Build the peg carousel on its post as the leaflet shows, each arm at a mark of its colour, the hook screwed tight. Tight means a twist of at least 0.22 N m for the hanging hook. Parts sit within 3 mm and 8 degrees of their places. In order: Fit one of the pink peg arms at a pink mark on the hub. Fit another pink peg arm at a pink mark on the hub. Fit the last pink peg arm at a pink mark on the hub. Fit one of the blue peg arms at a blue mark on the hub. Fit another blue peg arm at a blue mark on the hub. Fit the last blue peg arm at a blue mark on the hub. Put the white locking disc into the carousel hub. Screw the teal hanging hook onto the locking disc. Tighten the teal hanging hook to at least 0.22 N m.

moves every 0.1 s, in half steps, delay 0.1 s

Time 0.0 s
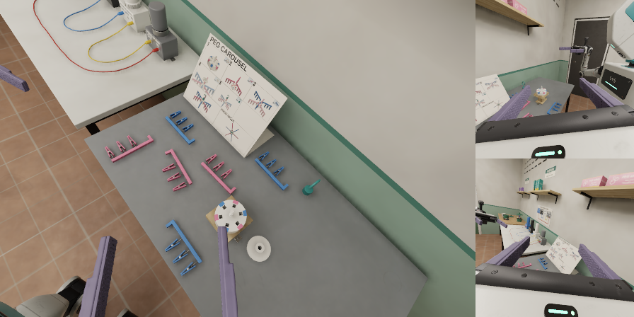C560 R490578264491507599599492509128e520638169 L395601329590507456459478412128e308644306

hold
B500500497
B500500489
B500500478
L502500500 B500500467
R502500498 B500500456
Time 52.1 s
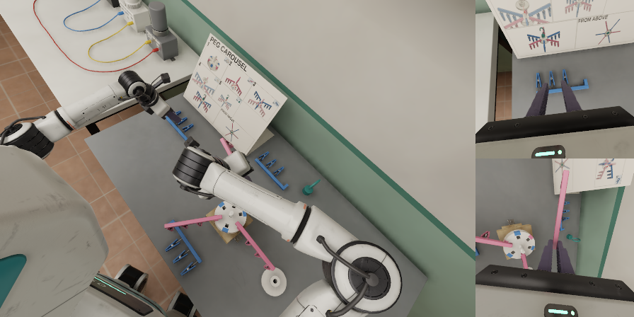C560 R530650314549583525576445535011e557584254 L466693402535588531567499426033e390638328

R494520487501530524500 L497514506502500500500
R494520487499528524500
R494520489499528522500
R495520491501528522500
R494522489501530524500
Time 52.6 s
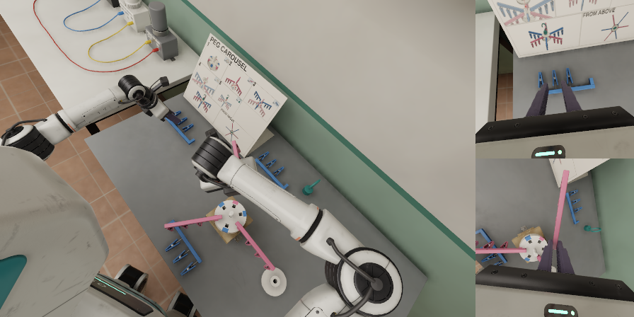C560 R528655311535593513592463511011e561589252 L465696403536588532567500426033e389639327

R492522489501530524500
R492522489501528522500
R493524491501528522500
R493524491499530524500
R493524491499528522500
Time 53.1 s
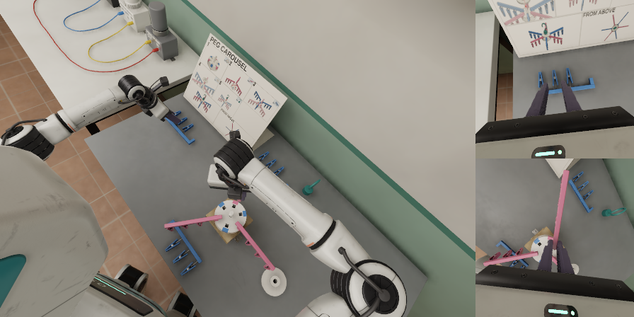C560 R526662308517598507597485484011e566595249 L465696403536588532567500426033e389639327

R493528493501524520500
R495528495502520516500
R497526496501512510500
R500518498501506504500
hold
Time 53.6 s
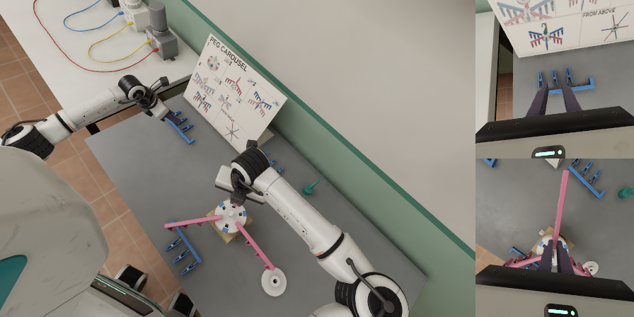C560 R525669306503600505594499466011e570601244 L465696403536588532567500426033e389639327

R500502500500500500500
hold
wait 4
R498502500 L505512503
R498504500500498502500 L509526509500502500500
R498510502 L516538512
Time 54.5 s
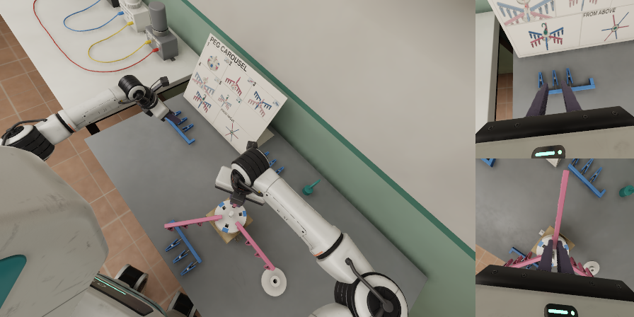C560 R525669306503600505594499466011e570602244 L466698404536588532567500426033e391640327

R500512502 L518542514
R500510500 L514534510
R500508500 L507520507
hold
R500502500 L502502502502500500500
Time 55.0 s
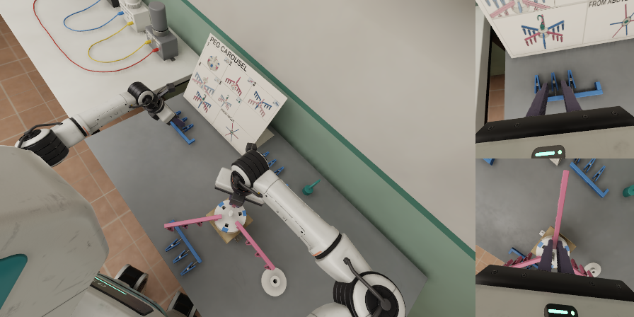C560 R525672306502600505594500466011e570604244 L469706406536588531566500425033e398641327

hold
L500500500500500500467
hold
hold
hold
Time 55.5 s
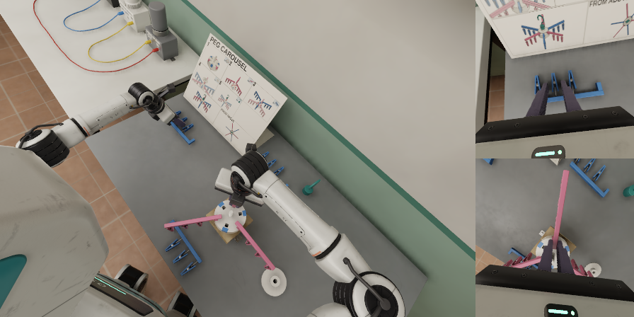C560 R525672306502600505594500466011e570604244 L469706406536588532566500425033e398641327

hold
hold
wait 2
R500504500 L500486498
R500508500 L501472494498498500500
R500512500 L503462479492490499500
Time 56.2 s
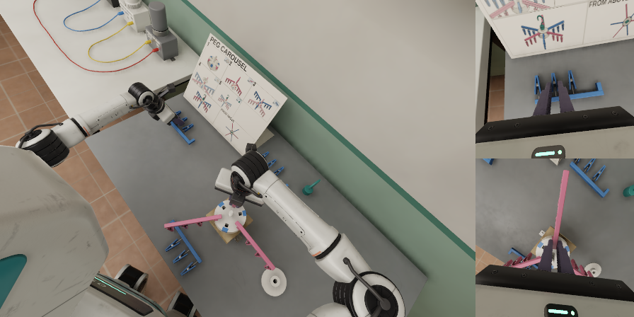C560 R525672306502600505594500466011e570604244 L469705406536588532566500425016e397641327

R500512500500500500510 L507456463485484496500
R500510500500500500508 L511456446481478493500
L515460435477474491500
R502502500 L515462433473472492500
L517460433473472492500
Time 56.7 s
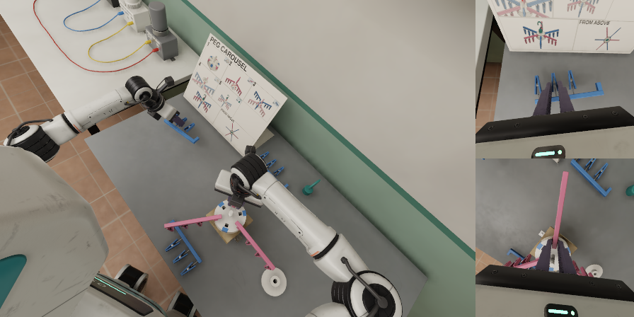C560 R525675306502600505594500466021e570605244 L472694395535590526577487438016e392639328

L517460433473472492500
L517462431473472492500
L517460431475472491500
R500498500 L517462431475472491500
R500490500 L517460433473472492500
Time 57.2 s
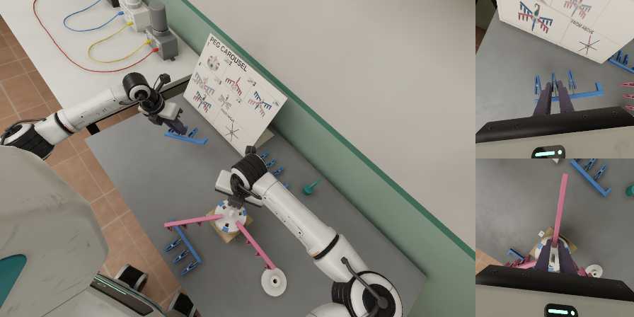C560 R525675306502600505594500466019e570605244 L476683376537592513589469466016e389639328

R498478500 L517460433473472492500e502508498
R495458505504502501500 L517460433475472491500
R490440514509504505506 L517462433475472491500
R485426526515508508500 L517460433475472491500
R479418539524512511500 L519460433473472492500
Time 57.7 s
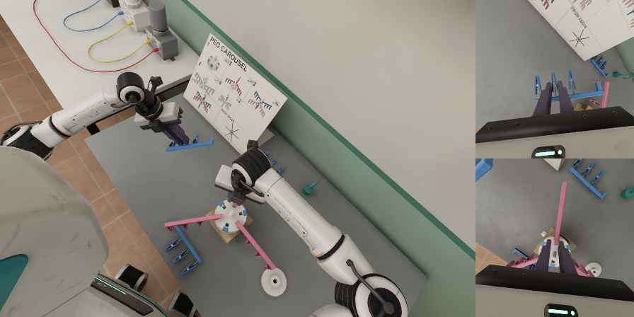C560 R523664308500600510593504464019e570600243 L481671356544590502590456503016e389641327

R476414546528514514500 L519460435473472492500
R474412548528514514500 L517458433473472492500
R474410548530514514500 L517458433475472491500
R472410548530512516500 L519460435475472491500
R476412546530512514500 L519458435475472491500
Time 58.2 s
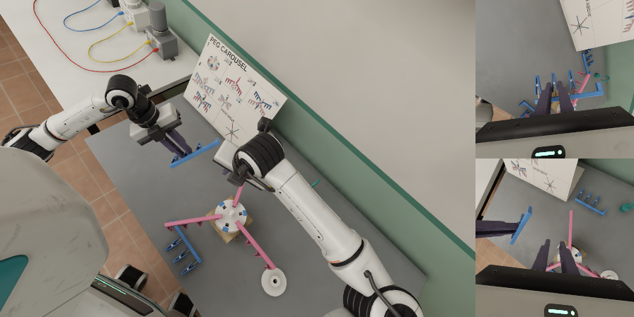C560 R517643320491594534587523457025e571596241 L485661340551586494582454534016e389642326

R478418543528512512500 L519458435475474491500
R483436535522510511500 L517458435475472491500
R489458524513506508500e497486496 L518460437475474491500
R495482511506504503500 L515468449479480493500
R498494502 L510478466485486494500
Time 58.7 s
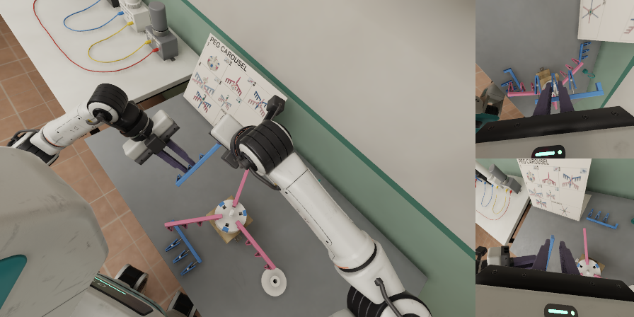C560 R512623330486583554579543456025e569591240 L491648321561579489564460566016e393644326

L504490483492492497500
hold
hold
hold
L500498500
hold
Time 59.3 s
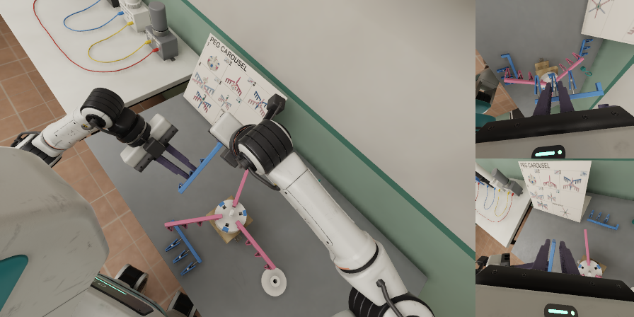C560 R512623330486582555579543456025e569591240 L491647317562577488560463571016e393644326

hold
hold
R497510505500498502500
R491520509
R489528510
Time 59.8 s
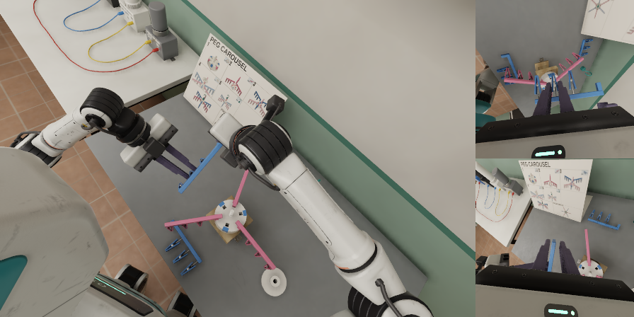C560 R511625331485582555579543457025e569592241 L491646317562577488560463571016e393644326

R485530510500500502500
R487528508
R493520505
R496510503
hold
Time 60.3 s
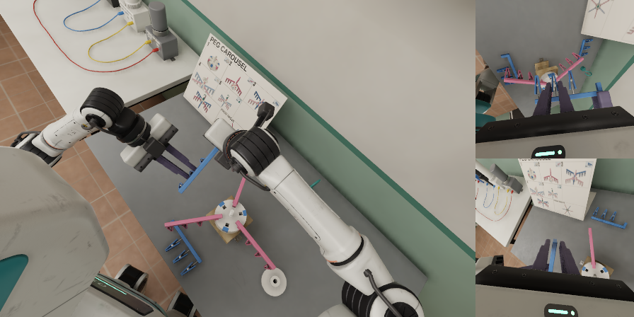C560 R509631333484582555579544457025e569594243 L491646318562577488560463571016e393644326

hold
R500500500500500500475
hold
hold
hold
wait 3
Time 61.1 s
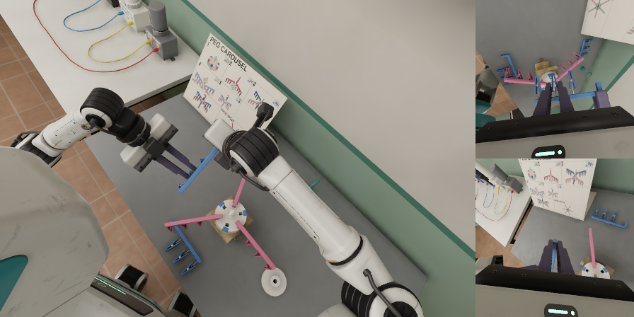C560 R509631333484582555579544457011e569594243 L491646317562577488560463571016e393644326

hold
L500500500500500500514
hold
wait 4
L486484502
L463454507
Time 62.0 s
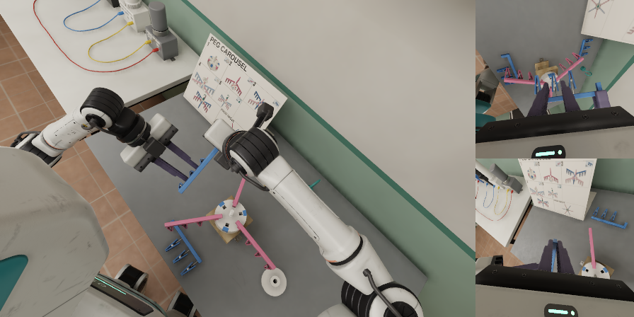C560 R509631333484582555579544457011e569594243 L491646317562577488560463571030e393644326

R497502490498498500500 L458450506502502500500
R495508476496498499500 L477478495506506501500
R494516452494498497500 L496504482511514505500
R490524427489496495500 L500514474515522506500
R484530409487494494500 L499516466519526507500
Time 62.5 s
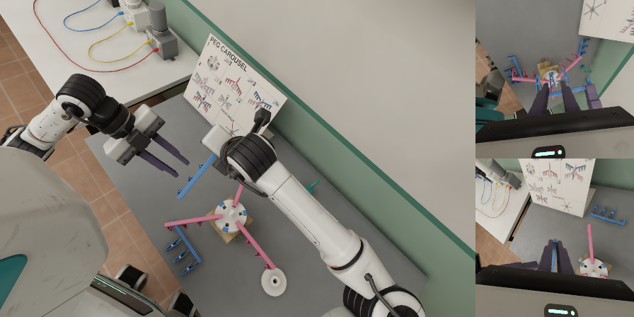C560 R507633327485584552580542457011e570595241 L485640317561578488564461566030e391640327

R483534401485494492500 L499518464521528507500e505478507
R482534397485494492500 L499520464521528509500e503474510
R482534397485494492500 L497520466521528509500e513482506
R482534397485492492500 L497518464523530507500
R482534399483492494500e505490481 L499518464523530507500e513478506
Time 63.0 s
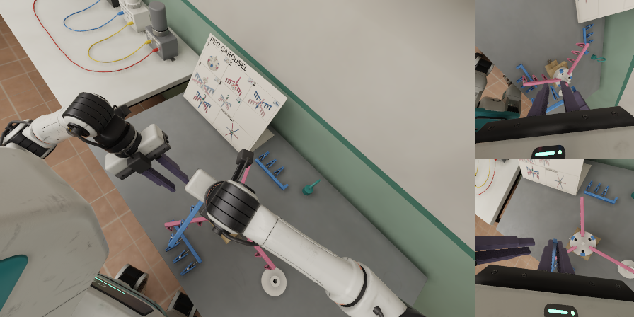C560 R503642301488590542585531457011e574594234 L484645307552585490581456539030e393635329

R492538414483494492500 L499520466521528507500e511468507
R510544438481492491500 L497518466521528507500e515476506
R531552474476490489500 L497518466521528507500
R553558507474490487500 L499518466521528509500
R564562526474488485500 L499518466521528509500e525464505
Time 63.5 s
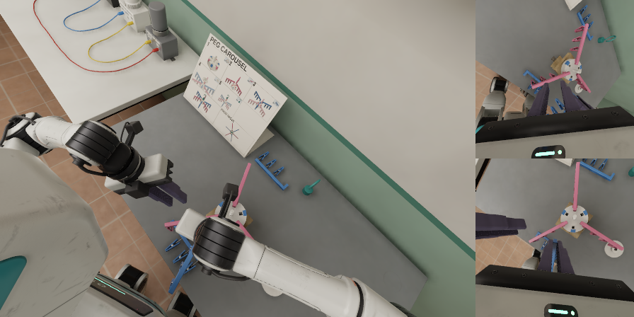C560 R504653282493597525590517459011e575595231 L484650298544590495590456506030e398630330

R565564532476488487500 L499518466521530507500e523460503
R552556527483492490500 L497518466521530507500e528474500
R533544518491496493500 L499518466521528507500e538478497
R515526508497498494500 L500518468521528507500e534462497
R505510503 L500516468521528507500e532458498
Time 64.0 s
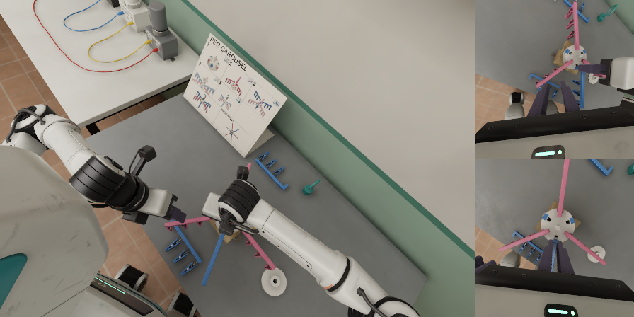C560 R518669288501600506594501466011e574602236 L484655288537593504590466473030e407622331

L500512472517524506500
L499510480511516505500
L499506490506508503500
hold
L500500500500502500500
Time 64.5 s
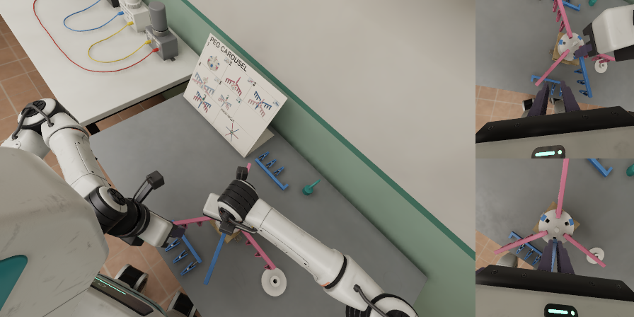C560 R519670289503600506594499466011e574603237 L483658282533594511584476452030e414616330

hold
hold
hold
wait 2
R500500500498500502500
R500502502496500503500
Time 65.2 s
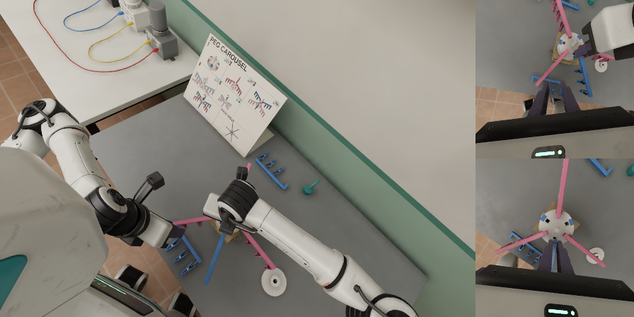C560 R519670289503600505594499466011e574603237 L483658282533594511584476452030e414616330

R501504504494500503500
R501504504492500503500
R501504504
R500506502498500502500
R500510500
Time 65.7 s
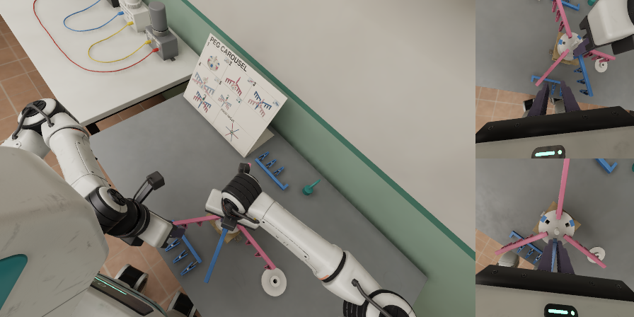C560 R519671290500600501594500466011e574604238 L483658282533594511584476452030e414616330

R500512500
R500510500
R500508500
hold
hold
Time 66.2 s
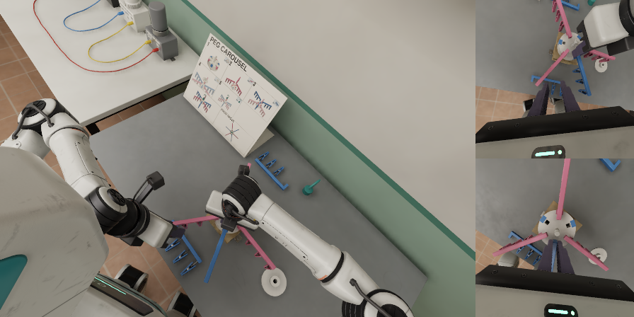C560 R519674290500600501594501466011e574605238 L483658282533594511584476452030e414616330

hold
R500504500 L501516494502504502503
R500508500 L502534488505510505500
R500512500 L502558482509518509500
R500512500498500500510 L503578475512524511500
R500508500498500500508 L502590471514526512500
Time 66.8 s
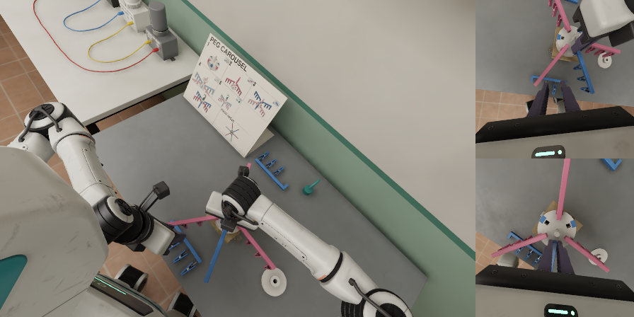C560 R519676290500600501594501466011e574606238 L484668279530595512580482443033e419620328

R500506500 L502592469514528512500
L502590471514528512500
L501586476512524511500
L502566484507516507500
L501542490505508503500
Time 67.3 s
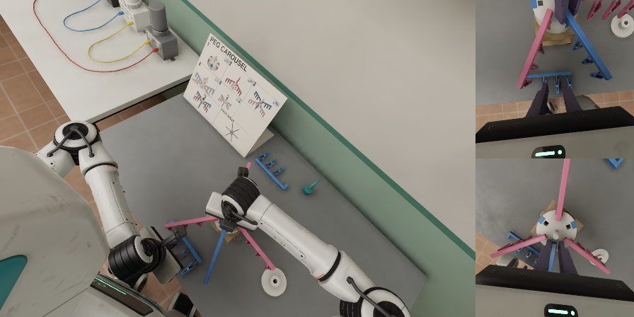C560 R519677290500600500594500466019e574606238 L484692272523596517565499424033e428628323

L499520496
R500498500
R500488500
R500476500502498500500
R502462500505496503500
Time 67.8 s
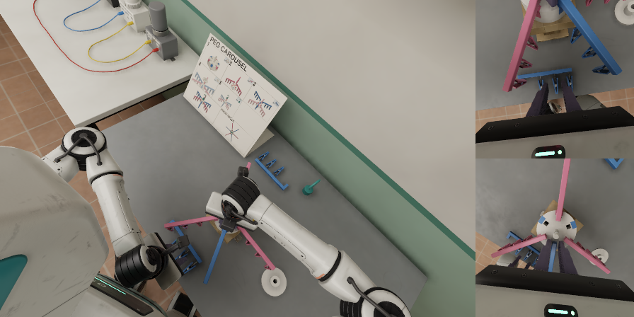C560 R519676290500600500594500466019e574606238 L484696271522596518563500423033e429629322

R502452500506496511506
R504448501511492519500
R505450503514488526500
R506450501516486530500 L500500500500502500500
R506450503518486532500
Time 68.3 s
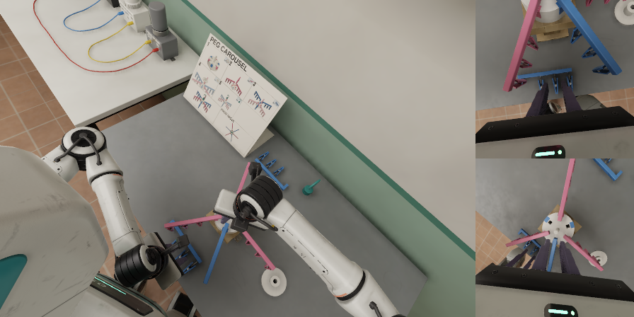C560 R519663290486599508595515473025e578604228 L484696271522596518563500423033e429629322

R506450503518484532500 L500500500500500500500
R509450505518484530500
R515450518518486530500
R521448535518486532500
R530448554516484532500
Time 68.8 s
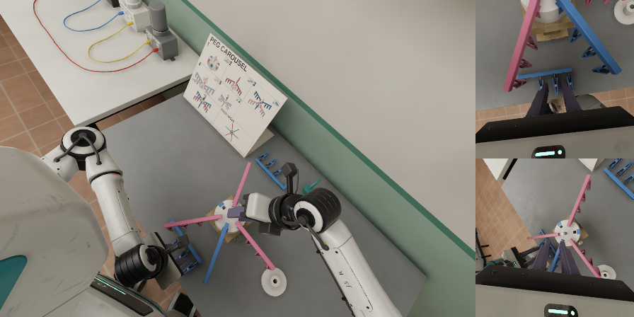C560 R523648293454586522587548494025e581609211 L484696271522596518563500422033e429629322

R537448568518484530500e496504531
R541448575518486530500e494504545
R543446575518486532500e490506558
R540448573518486530500 Le500492502
R540452569518488528500
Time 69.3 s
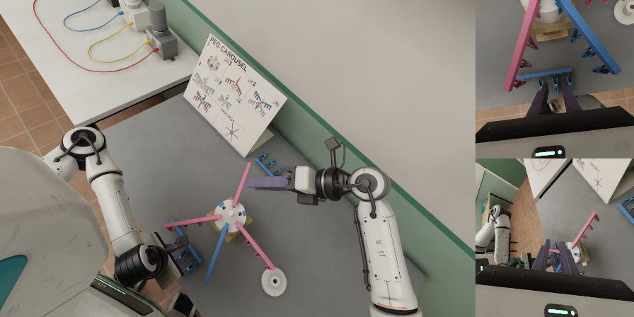C560 R533633311428564525569571515025e579611224 L484696271522596518563500422033e429629322

R529462553515492520500
R519476534510494513500
R510488517
R503496506500500502500
hold
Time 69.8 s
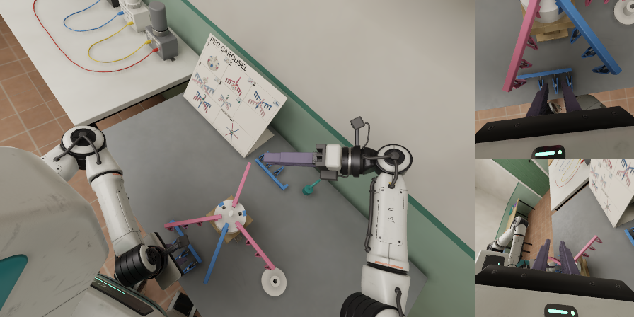C560 R539626322418551525557578527025e576611235 L484696271522596518563500422033e429629322

hold
hold
L504514501
L506528503
L511540507
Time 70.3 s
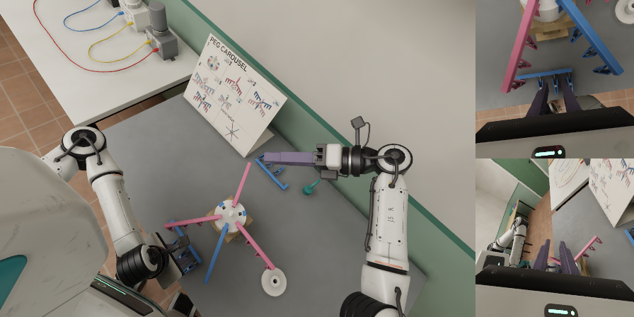C560 R539626322418551526556578526025e576611234 L485699272522596518563500422033e429630322

L511546509
L509536507
L505520503
L502508502
hold
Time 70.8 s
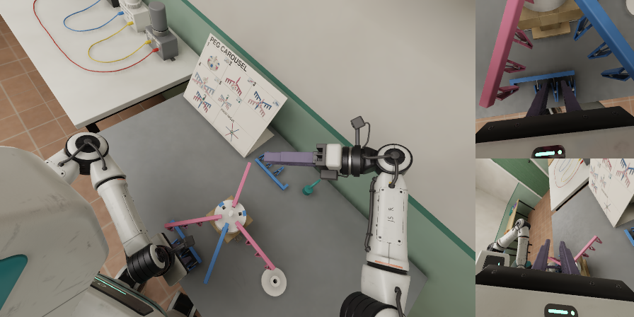C560 R539626322418551526557578526025e576611234 L487706273522596518563500422033e428634321

L500500500
L500500500500500500467
hold
hold
hold
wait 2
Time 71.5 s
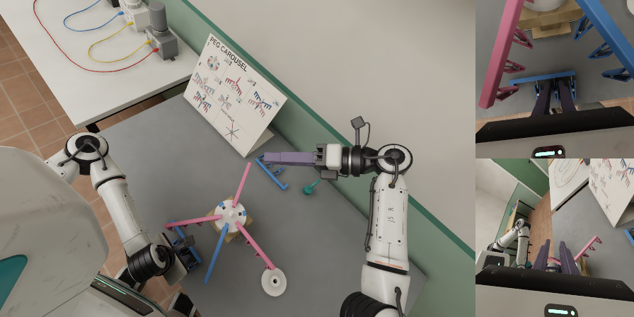C560 R539626322418551526557578526025e576611234 L487706273522596518563500422017e428634321

hold
L498490498
L494480497498502502500
L475476491493500509500
L455474484488500516500
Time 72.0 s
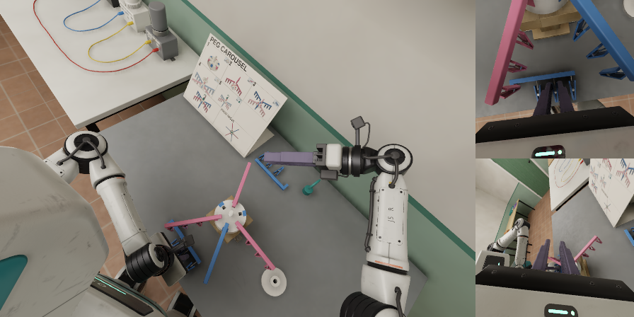C560 R539626322418551526556578526025e576611234 L485703272520597516563500422016e428632322

L441470480485500520500
L435466479483500523500
L451444482486500518500
L472420490491500511500
L489402495
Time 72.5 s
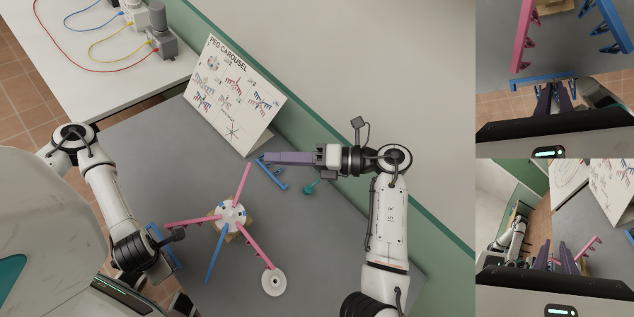C560 R539626322418551526556578526025e576611234 L472692268505600504563500422016e423629325

L498394500e509420507
Re500498498 L506398503502502498500e510404503
L517410508505506495500e510422497
L533436518509514491500e507454495
L544458528514520484500e500470498
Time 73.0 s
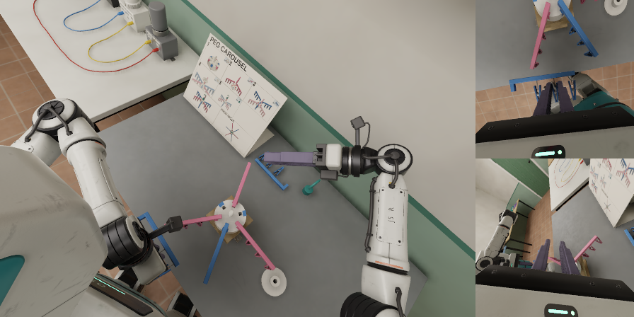C560 R539626322418551526557578526025e576611234 L474666269507600506560500420016e425610326

L555472535517524479500
L559476536519526479500
L559478536519526479500
L559478536519526477500
L559478534517526477500
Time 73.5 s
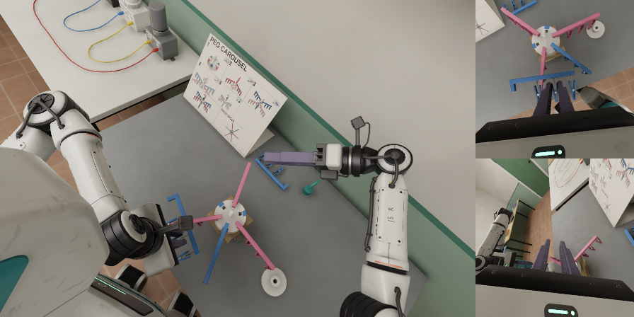C560 R539626322418551526557578526025e576611234 L490658279530594519538506408016e424604325

L559476534517526477500
L559476534519526477500
L559476534519526477500
L559476532519528477500
L559474530519528477500
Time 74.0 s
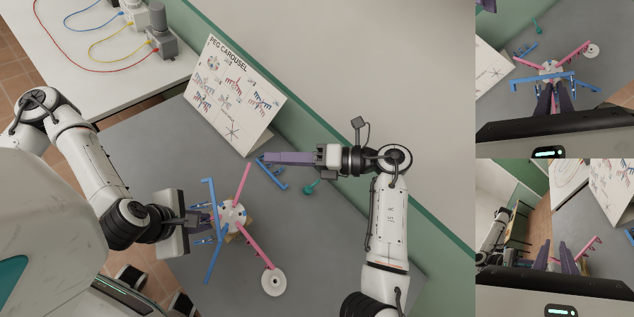C560 R539626322418551526557578526025e576611234 L505652287551583523518516403016e421603327

L559474530519526477500
L559476530517526477500
L557476531517526479500
L552476527517524479500
L539482521512518484500
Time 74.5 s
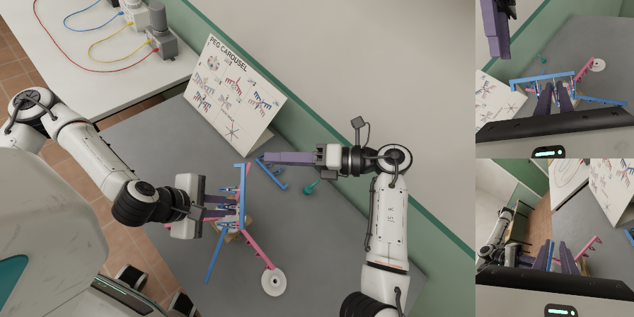C560 R539626322418551526557578526025e576611234 L522645296573565520497533406016e414607329

L524490513507512489500
L511494507
L504498501502500498500
hold
hold
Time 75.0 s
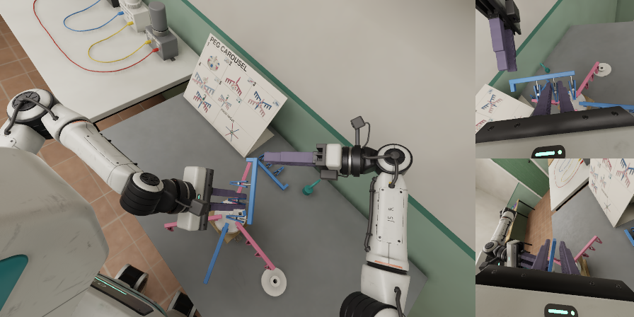C560 R539626322418551526557578526025e576611234 L526643298578560518494536407016e413609330

hold
R486512500
R472522500500500502500
R467524496
R473520496
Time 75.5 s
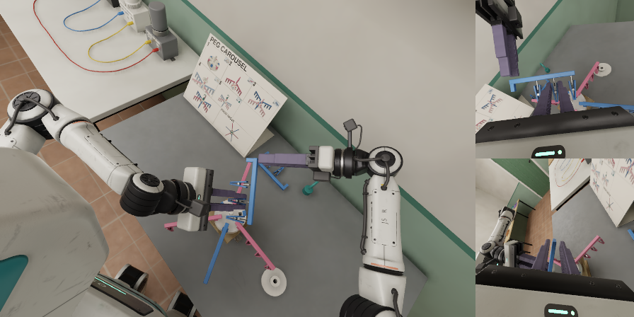C560 R535629322417550526556579526025e576613233 L526643298578560518494536407016e413609330

R485512496
hold
R500500500
R500500500498500500475
hold
hold
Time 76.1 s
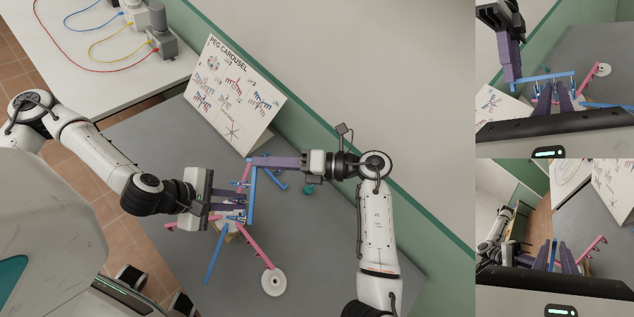C560 R532631321417550525556579526024e577614232 L526643298577560518494536407016e413609330

hold
hold
hold
L500500500500502500514
hold
L500500500500500500500
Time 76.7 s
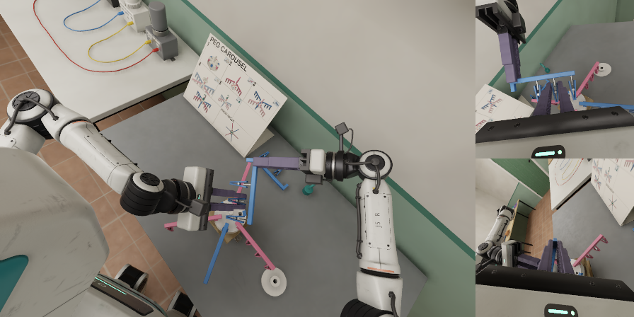C560 R532631321417550525556579525011e577614232 L526643298578560518493536407018e413609330

hold
L483486494
L452462488e466470505
R498502500502496498500 L442456492502502502500e458462504
R500504498503490495500 L460468503505506505500
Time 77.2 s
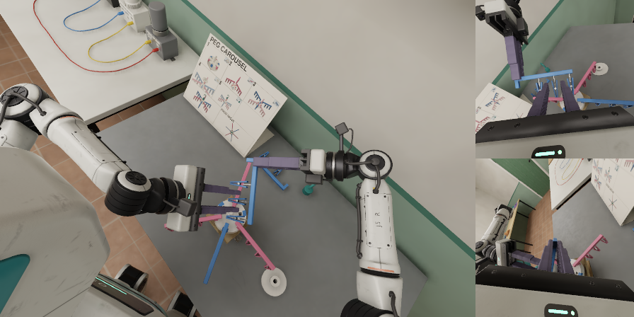C560 R532631321417550525556579526011e577614232 L519638296578560518493536407030e409606330

R501510494507484489500 L468478518510512513500
R501516492510476483500 L462472531515518518500
R498518488511472480500 L451472537517522522500
R498520488511470478500 L445484540517524524500
R503520490511470478500 L445500540519524524500
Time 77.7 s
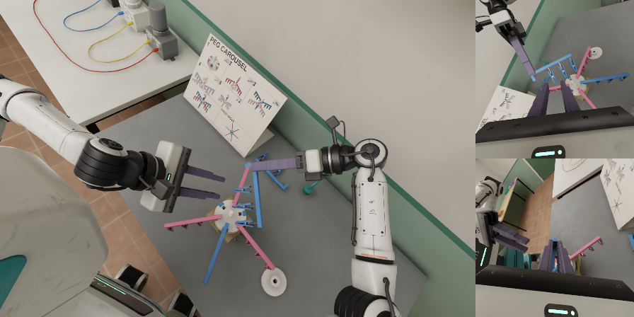C560 R532635319422561512559566546011e574612239 L506631304569571514471546416030e395597330

R503520492511470478500 L445512540519524524500
R503520490511470478500 L445520542519524524500
R503518490511470478500 L445522542519524524500
R503518492511470478500 L443522542520524526500
R503520492511468478500 L443520542520524526500
